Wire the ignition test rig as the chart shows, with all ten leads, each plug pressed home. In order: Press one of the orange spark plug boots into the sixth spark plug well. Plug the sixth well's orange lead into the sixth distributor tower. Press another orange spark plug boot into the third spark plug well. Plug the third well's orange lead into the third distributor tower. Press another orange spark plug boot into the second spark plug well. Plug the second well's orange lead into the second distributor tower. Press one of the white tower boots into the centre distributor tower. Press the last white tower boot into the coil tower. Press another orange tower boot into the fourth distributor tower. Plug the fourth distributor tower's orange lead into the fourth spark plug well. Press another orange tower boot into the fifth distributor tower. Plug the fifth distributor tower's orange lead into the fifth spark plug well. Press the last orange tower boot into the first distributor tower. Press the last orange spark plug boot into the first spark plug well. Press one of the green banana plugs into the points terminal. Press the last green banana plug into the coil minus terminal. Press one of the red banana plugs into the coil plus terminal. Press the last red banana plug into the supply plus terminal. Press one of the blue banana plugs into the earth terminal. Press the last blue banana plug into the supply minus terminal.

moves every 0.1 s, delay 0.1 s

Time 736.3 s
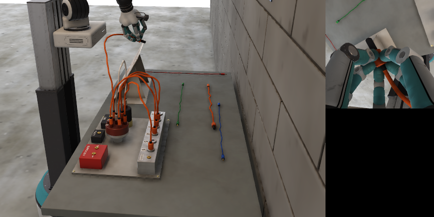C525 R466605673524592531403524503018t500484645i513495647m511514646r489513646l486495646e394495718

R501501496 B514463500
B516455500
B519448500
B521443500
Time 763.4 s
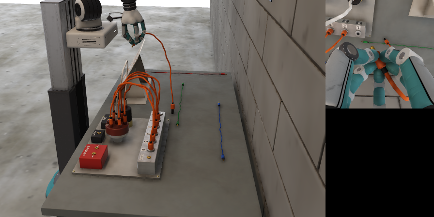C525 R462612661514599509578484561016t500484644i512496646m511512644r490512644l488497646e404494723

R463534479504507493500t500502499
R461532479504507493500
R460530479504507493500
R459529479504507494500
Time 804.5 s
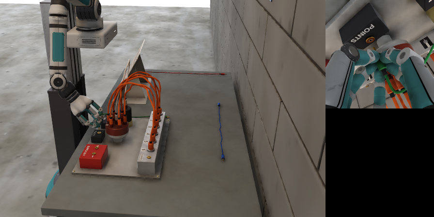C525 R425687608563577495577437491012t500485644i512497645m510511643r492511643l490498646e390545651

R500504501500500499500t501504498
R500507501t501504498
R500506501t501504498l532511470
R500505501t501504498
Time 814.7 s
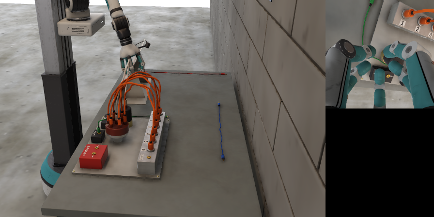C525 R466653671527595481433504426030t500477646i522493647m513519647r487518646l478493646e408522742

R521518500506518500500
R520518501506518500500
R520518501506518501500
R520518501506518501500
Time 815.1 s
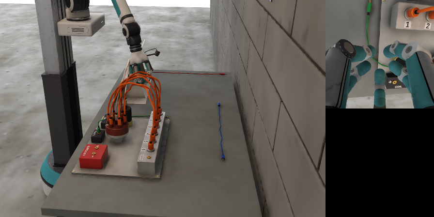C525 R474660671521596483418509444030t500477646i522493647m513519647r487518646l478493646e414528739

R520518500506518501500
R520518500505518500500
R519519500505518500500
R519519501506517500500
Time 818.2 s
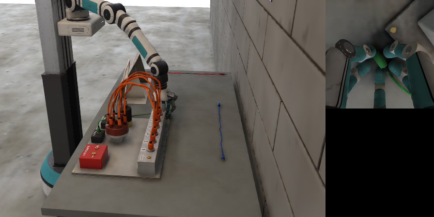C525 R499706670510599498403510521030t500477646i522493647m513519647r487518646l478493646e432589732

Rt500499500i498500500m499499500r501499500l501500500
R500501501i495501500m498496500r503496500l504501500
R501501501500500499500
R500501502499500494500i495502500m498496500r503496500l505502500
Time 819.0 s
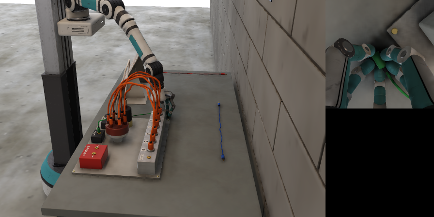C525 R500706670524597495405524520023t500475647i515495647m511514646r491512646l485495647e431580731

R494501502498501487500l505502500
R495501502498500488500i497501499m500502501r500501500l502500499
R495501502498500489500t500508497i487505493m495494496r507492495l511503493
R494501502498500489500t500516492i476508485m488485489r513483487l521506485
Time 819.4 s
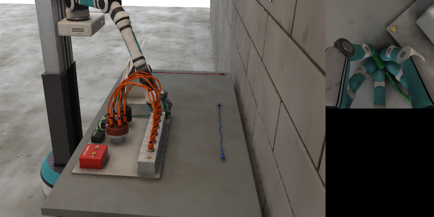C525 R499706671545589490413546519022t500475647i514495647m511513645r491512646l488496647e427573727

R495500502497500489500t500521488i470510477m484479482r517477480l528509478
R496499501497500492500m484481484r516479481
R497499500499500496500r516480482l526508479
hold
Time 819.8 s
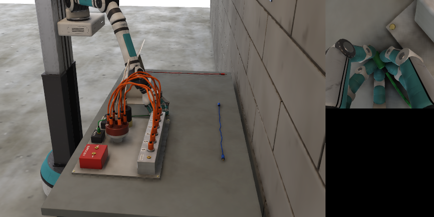C525 R497706671555583488419556517017t500477645i513496647m510511644r492509645l490497646e425572726

hold
Rt500513493i469510476r516480482l527509478
Rt500512494m484482484
Rr517480482
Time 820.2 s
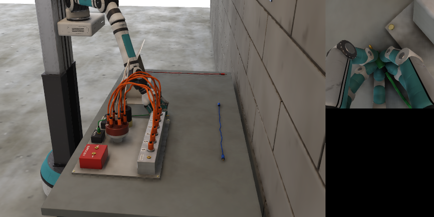C525 R497706671556582488420557517013t500482643i513496647m509511644r492509644l490497646e424573726

R500496502
R500492502
R499487501
R498483501
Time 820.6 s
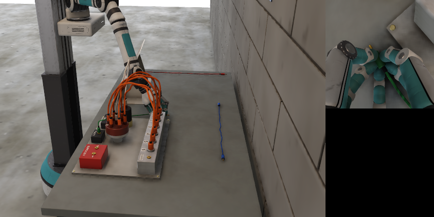C525 R497704671556582488420557517013t500482643i513496647m510510644r493509644l490497646e424570726

R499478501
R499473501
R500477501t500511494i469511475m483483484r517481482
R499488501
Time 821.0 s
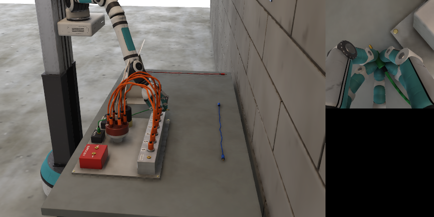C525 R497696671556582488420557517013t500482643i513496647m510510644r493509644l490497646e424563727

R499497501500500500500
hold
R499499501i469511474r518481481l527510477
hold
R498491502498499500500
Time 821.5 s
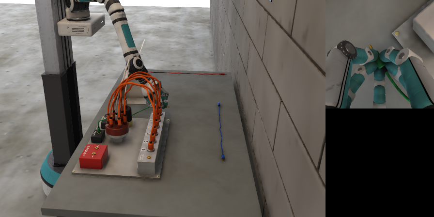C525 R497693671556582488420557518013t500482643i513496647m509511644r493509644l490497646e423561727

R495477502496496499500
R490467504493492500500
R484466505490488501500
R480469507489486501500
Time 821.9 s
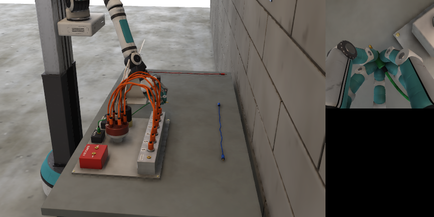C525 R494684672557581486419558506013t500482643i513496647m509511644r493509644l490497646e420550729

R478471507488485501500t500510495i468512474m482483484r518482481
R477471507487485501500
R476471507487486502500
R475472506487486502500
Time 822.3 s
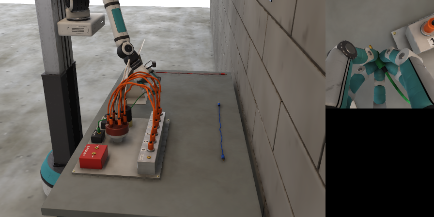C525 R485671674559579484420556478013t500482644i512496647m509511644r493509644l490497646e413536733

R474473505486487502500
R473474504486487502500
R472475502485488503500
R472475501485488503500
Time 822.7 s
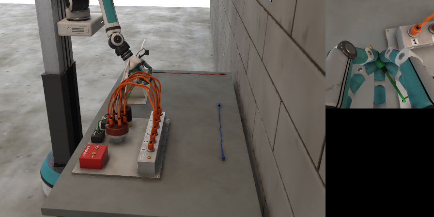C525 R474660675561577479425546452013t500482644i512496647m509511644r493509644l490497646e405525737

R471476501485489503500t500509495i468512473m481483483r519482481l528510476
R471477500484489504500
R471478498484490504500
R470480497484491505500
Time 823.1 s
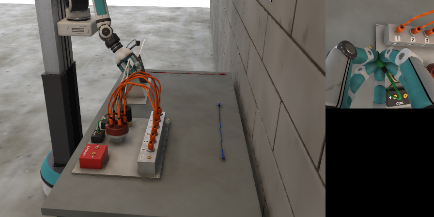C525 R463651675561574472432531434013t500482644i512496647m509511644r493509644l490497646e399518741

R469482495484491506500
R468485493484492507500
R467490490484492508500t500508496
R467496486484492509500
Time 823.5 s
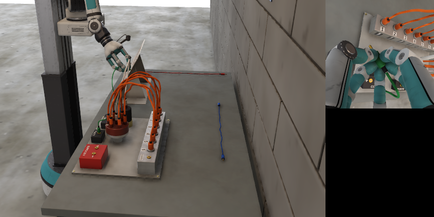C525 R448643672559571461441504419013t500482644i512496647m509511644r493510644l490497646e390511745

R468501483485493509500
R471506481486493510500
R473512481486492511500
R477517480487492512500
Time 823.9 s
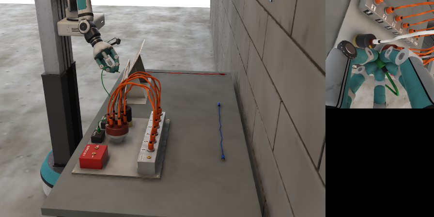C525 R436644665554570453450482415013t500482644i512496647m509511644r493509644l490497646e387512743

R480519480487492512500
R485522481488491512500
R489524483489490513500t501507497i468512472m480484483l528511476
R494525484489489513500
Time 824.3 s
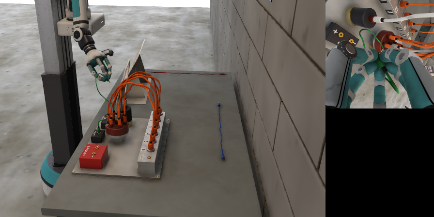C525 R427654655548569446470456416013t500482644i512496647m509511644r493509644l490497646e385521733

R498526486490489512500
R502526488490489512500
R504526490490489512500i467512471r519483481
R505526491490489512500
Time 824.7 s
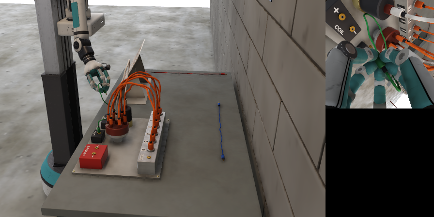C525 R427665648545569444493440420013t500482644i512496647m509511644r493510644l490497646e388531725

R505526491490488512500
R505526490490488512500
R505526490491489512500
R506525491493491509500
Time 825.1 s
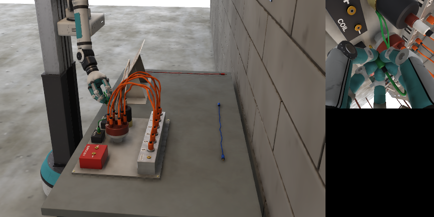C525 R429676644543569442515431429014t500482644i512496647m509511644r493510644l490498646e391539720

R506524492496495505500
R504518494
R502508498
Rt501506498i467513471r520482481
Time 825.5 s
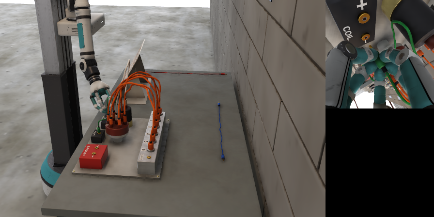C525 R431686640542569441527428436014t500482644i512496647m509511644r493510644l490498646e393549716

hold
hold
hold
R500502501
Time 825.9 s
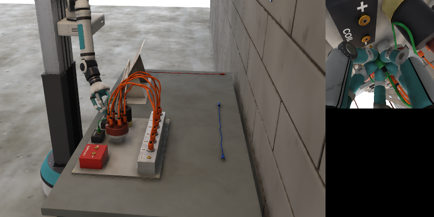C525 R431687640542569441527428436014t500482645i512497647m509511644r493510644l490498646e394550716

R500505501501500501500
R500505501
R500504501
R499504501
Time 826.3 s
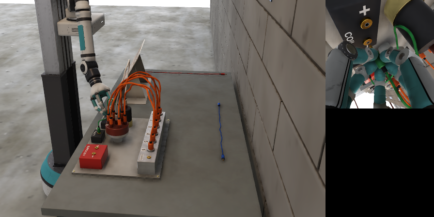C525 R432689640541570441528429435014t500482645i512497647m509511644r493510644l490498646e394552715

R499503501
R499503501t501506497i467513470m480484483
R500503501
R500504501t501506497m481485485
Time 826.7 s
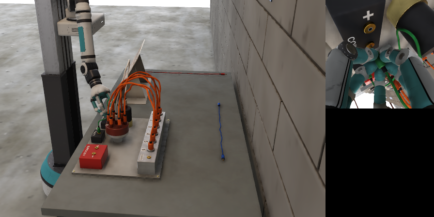C525 R431690640541570441528429435014t500482644i512497647m509511644r493510644l490498646e394553715

R500506501t501505497
R500507501t501505498m481486486r519483482
R500509501t501505498m481485485
R500510501t501504498r520482481
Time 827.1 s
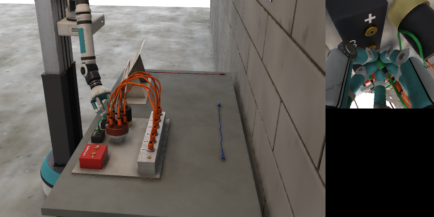C525 R432692640541570441528429435014t500482644i512498646m509512644r493511645l490498646e394555714

R500510501t501504499i467511471r520481480
R500510501t500512492i471507478m485479483r515478481l526505479
Rl526505480
hold
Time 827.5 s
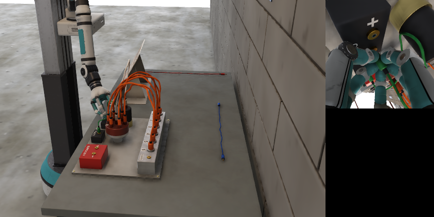C525 R432693640542569441527428436014t500485642i512499646m510513644r493511645l490500645e394556714

hold
R500505501500500500500
R500502501501500501500
R501501499506500504500
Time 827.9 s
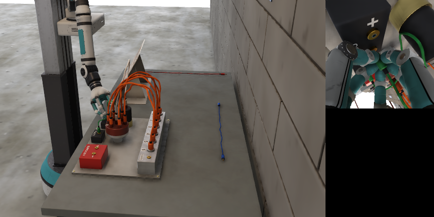C525 R432693640542569441527428436013t500484642i512498646m510512644r493511645l490499645e394555714

R502501498511500506500
R500502498509500500500m485481484r514479482
R497503499504501492500t500512493m485482485r514480483l526507480
R496504501497501489500
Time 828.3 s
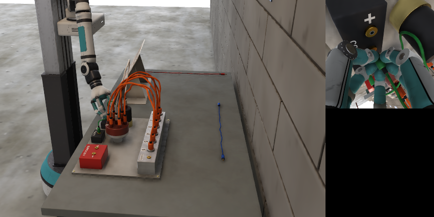C525 R432693639541575448528436429013t500483643i512497646m510511644r494510644l490498645e394554714

R497504503491500490500
R499503504487500497500
R501503504487501504500
R503502503491501510500
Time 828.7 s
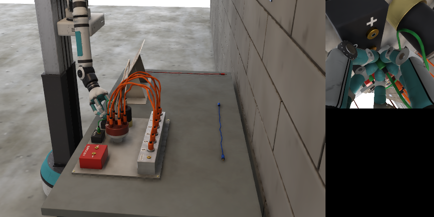C525 R431693640546563437522423440013t500484643i512497646m510511644r493510644l490498645e393558713

R504502501498501512500
R504501499505501512500
R503501498509500510500
R501501497512500503500
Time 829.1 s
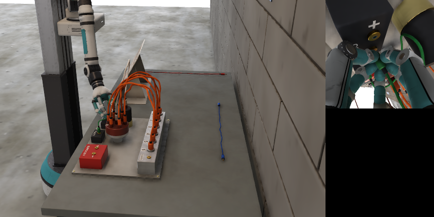C525 R432693640536570438533429438013t500484643i512498646m509511644r493510644l490498645e397555715

R499501497512501497500
R498504498504500494500t500513492i471509478m486483486r514481484
R498506500496500494500
R499508501495500496500
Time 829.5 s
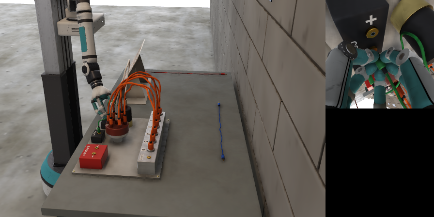C525 R432693639539574445530433432013t500484643i512497646m510511644r493510644l490498645e395554715

R500509501
R500511500t500511494i471507478m484480484r514479482l526506480
R500512500
R500512500
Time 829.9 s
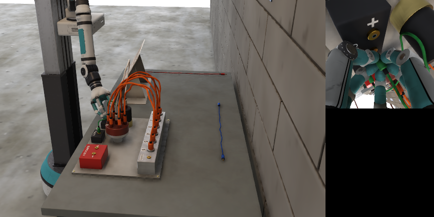C525 R432693640541571442528430434013t500485642i512499646m510512644r494511644l490499645e394556714

hold
hold
R500504500t500507496i477505485m488484488r511483487l520504487
R500498501501500502500t500502499i492502496m496494497r504494497l507501497
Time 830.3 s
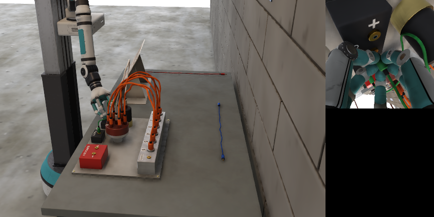C525 R431694640541571442528430434012t500485641i512499646m510512644r494511644l490500644e394556714

R500497501503497505500t500500499i500501500m500501500r500501500l500501500
R500496502504494509500t500500499i500501500m500501500l500501499
R500496502505493511500i500500499r500501499l500500499
R501495502505493511500t500499500i500500499m500501499l500500499
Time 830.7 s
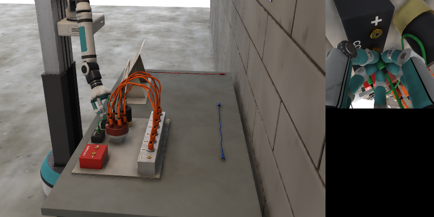C525 R431693640537577448538436433016t500484641i515499647m511513645r493513645l488499646e395553715

R500496502503496507500i500500499l500500499
Ri500500499m501501500
Rt500501500
Rt500502500l501501499
Rt500492505i498497501m501503502r497501502l500497501
Rt500495505i495498501m499500502r499498502l503498502
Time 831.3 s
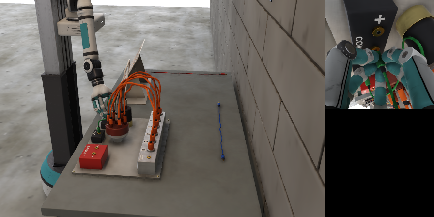C525 R431692641533582453547442433017t500485642i515498646m511514645r492513645l487499645e396551716

Rt500497504l498497502
Rt500503501i499499499m497497500r502496500l498498500
Rt500505500m497496500r503496500
Rt500505500m497496500r501500500
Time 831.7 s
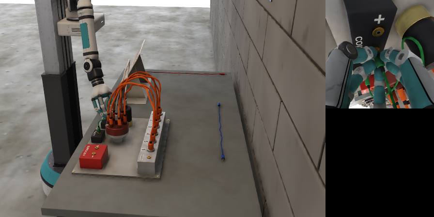C525 R432692641533582453546442433019t500480647i513496648m511514647r491512647l486496647e396551716

Rt500505500m497496500
Rt500499500m497496500
Rt500505497i492503496m495493495r507490494l508503496
Rt500516490i478507485m486481483r516478482l522507485
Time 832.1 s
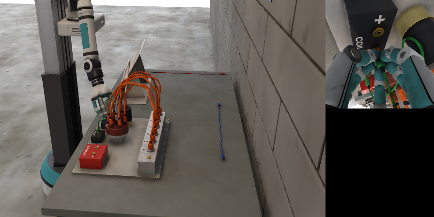C525 R431692641533582453547442433014t500484647i513496646m508512648r491512647l485495646e396551716

Rt500526482i467511472m480472470r522469469l532511473
Rt500527480i466511469m479471468r523469466l533511471
Rt500525481i467511470r523470467l532510472
Rt500520487i472509478m483476477r519474475l526508480
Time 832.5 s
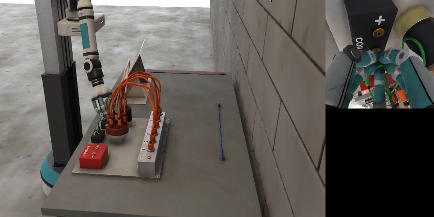C525 R432692641533582453547443433008t500487645i511497645m507509645r493509646l489497644e396551716

R500498500500499500500t500517490i476507482m485479481r517477479l523506484
R501499500503499501500
R501501499506500504500i476508482
R502502499506500504500t500520487i473509479m482476477r519474476l526508480
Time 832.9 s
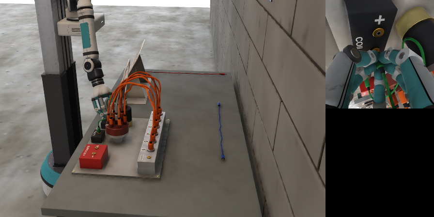C525 R432692641532584456548446431008t500486645i511496645m507509646r493509646l489497644e396551716

R502504499504500503500t500522484i470510474m481474473r521472471l529509476
R501505497503500503500t500525482i467511470m479472469r523469467l532509472
R501506498503500502500
R501507498503501502500t500524483i467510471r522469467
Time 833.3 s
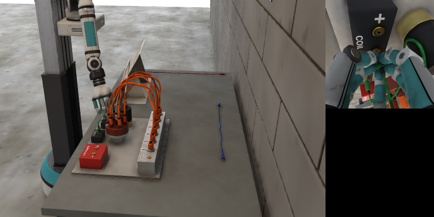C525 R432693640527588462551453428008t500487645i510497644m506509645r493509646l489497644e397552716

R501508499m480471469l532508473
R501509500500500500500
R500510500498500498500
R500508499
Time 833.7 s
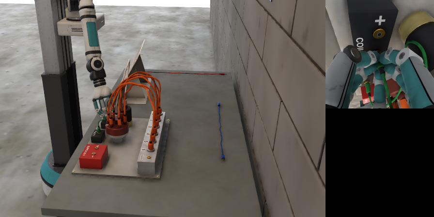C525 R432694640526589463551454427007t500487645i510497644m506509645r494509646l489497644e397553716

Rt500524482l532509472
hold
hold
R500502500t500515490i478507484m486481483r515479482l521506485
R500498501t500503499i496501498m497496498r503496498l504501498
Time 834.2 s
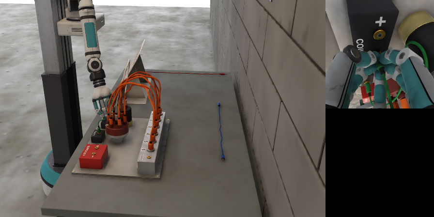C525 R432694640527588461550453428008t500487644i510497644m506509645r494510646l489497644e397553716

R499498501t500499500i501500500m501500500r499500500l499500500
R499498501
R498494503t500500499i500500499m500500499r500500499
R497488506t500500499i500500499m500500499r500500499l500500499
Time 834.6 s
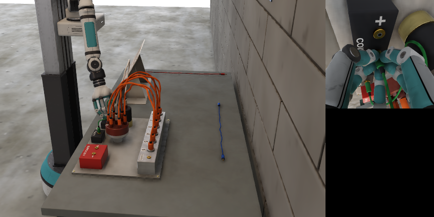C525 R432693640527588462550453427013t500485645i513496645m508511646r492511647l487496645e397551716

R494482508t500496500i503499500m501502499r499502499l497499500
R493479510t500493501i507497501m505507500r496507499l493497501
R492476512i508497502r495508500l493497502
R492474513t500496501m504506500r496506500
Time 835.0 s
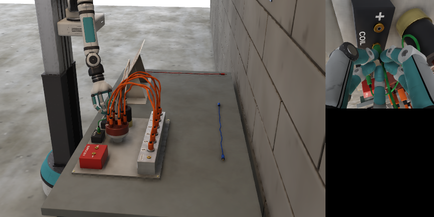C525 R430687643527588461550453428019t500482645i515495645m510514646r490514646l484496645e396545718

R494483509t500498501m502503501r498502501l497499501
Rl498499501
Rm500500501
Ri501500500
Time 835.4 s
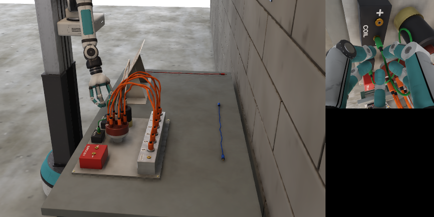C525 R428680646527588461550453428030t500477646i521493646m514519647r486519647l479493646e394539721

hold
hold
R498484504499500500500
R497468505497500500500
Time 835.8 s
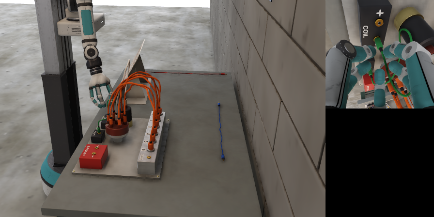C525 R428680646527588462550453428030t500477646i521493646m514519647r486519647l479493647e394539721

R497456504496500499500
R498452504496500498500
R499449502495500498500
R500450501494500498500
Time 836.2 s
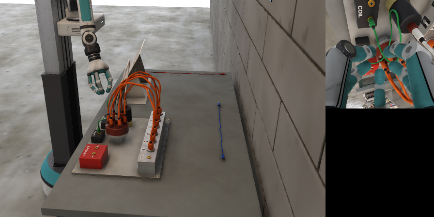C525 R427658647529585455549447431030t500477646i521493646m514519647r486519647l479493647e390523732

R500450501494500498500
R500450501494500498500
R500450501493500498500
R500450501493500497500
